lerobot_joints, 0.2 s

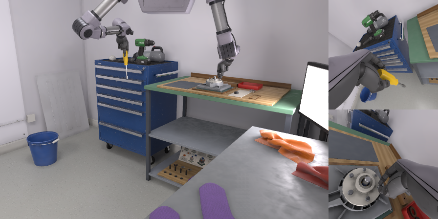R joints -6 18 101 37 -61 -25, 442 -306 946, 0 7 -100, 90 43 3, 0, tips 14 37 124, 21 55 125, 5 45 65, -12 43 57, -28 39 52. L joints -36 40 139 7 -67 44, 321 361 1088, 0 0 -100, -98 -17 0, 20, tips 15 -28 124, 22 -63 125, 5 -62 125, -12 -43 56, -28 -40 50. Torso joints 663. Base. Camera -1446 -301 1243, 94 20 -29, 21 -98 1
{"right_j1.pos": -5.6, "right_j2.pos": 17.9, "right_j3.pos": 101.3, "right_j4.pos": 36.8, "right_j5.pos": -60.7, "right_j6.pos": -24.9, "right_grip.pos": 0, "right_thumb_x.pos": 14.3, "right_thumb_y.pos": 37.5, "right_thumb_z.pos": 124.2, "right_index_x.pos": 21.1, "right_index_y.pos": 55.2, "right_index_z.pos": 125.4, "right_middle_x.pos": 5.0, "right_middle_y.pos": 44.6, "right_middle_z.pos": 64.7, "right_ring_x.pos": -11.7, "right_ring_y.pos": 42.6, "right_ring_z.pos": 57.4, "right_little_x.pos": -27.5, "right_little_y.pos": 39.3, "right_little_z.pos": 51.9, "left_j1.pos": -35.6, "left_j2.pos": 40.3, "left_j3.pos": 139.2, "left_j4.pos": 7.3, "left_j5.pos": -67.1, "left_j6.pos": 43.5, "left_grip.pos": 21, "left_thumb_x.pos": 14.8, "left_thumb_y.pos": -27.6, "left_thumb_z.pos": 124.3, "left_index_x.pos": 21.9, "left_index_y.pos": -63.3, "left_index_z.pos": 125.2, "left_middle_x.pos": 5.0, "left_middle_y.pos": -62.5, "left_middle_z.pos": 125.0, "left_ring_x.pos": -11.8, "left_ring_y.pos": -42.8, "left_ring_z.pos": 55.7, "left_little_x.pos": -27.7, "left_little_y.pos": -40.1, "left_little_z.pos": 50.5, "t1.pos": 663.3, "forward.pos": 0.0, "left.pos": 0.0, "turn_left.pos": 0.0}

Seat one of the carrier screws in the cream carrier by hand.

{"right_j1.pos": -5.7, "right_j2.pos": 17.8, "right_j3.pos": 101.2, "right_j4.pos": 36.8, "right_j5.pos": -60.6, "right_j6.pos": -25.0, "right_grip.pos": 0, "right_thumb_x.pos": 16.6, "right_thumb_y.pos": 43.7, "right_thumb_z.pos": 122.4, "right_index_x.pos": 21.1, "right_index_y.pos": 49.7, "right_index_z.pos": 123.5, "right_middle_x.pos": 5.0, "right_middle_y.pos": 44.7, "right_middle_z.pos": 64.8, "right_ring_x.pos": -11.6, "right_ring_y.pos": 42.7, "right_ring_z.pos": 57.4, "right_little_x.pos": -27.1, "right_little_y.pos": 38.6, "right_little_z.pos": 52.6, "left_j1.pos": -35.7, "left_j2.pos": 40.7, "left_j3.pos": 139.3, "left_j4.pos": 7.4, "left_j5.pos": -67.0, "left_j6.pos": 43.8, "left_grip.pos": 6, "left_thumb_x.pos": 20.4, "left_thumb_y.pos": -65.6, "left_thumb_z.pos": 107.4, "left_index_x.pos": 19.9, "left_index_y.pos": -41.1, "left_index_z.pos": 116.1, "left_middle_x.pos": 5.0, "left_middle_y.pos": -46.3, "left_middle_z.pos": 117.0, "left_ring_x.pos": -11.7, "left_ring_y.pos": -42.8, "left_ring_z.pos": 55.6, "left_little_x.pos": -27.5, "left_little_y.pos": -40.2, "left_little_z.pos": 50.4, "t1.pos": 663.1, "forward.pos": 0.0, "left.pos": 0.1, "turn_left.pos": 0.0}
